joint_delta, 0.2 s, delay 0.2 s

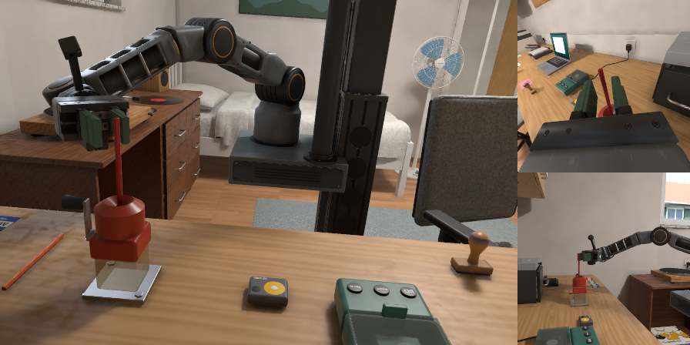R joints -54 62 53 94 77 65, 294 640 237, -66 75 -4, 75 66 0, 26. Torso joints 414. Camera 72 1139 371, 3 -94 -34, -100 -5 6

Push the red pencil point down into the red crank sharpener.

R562450556476555495556
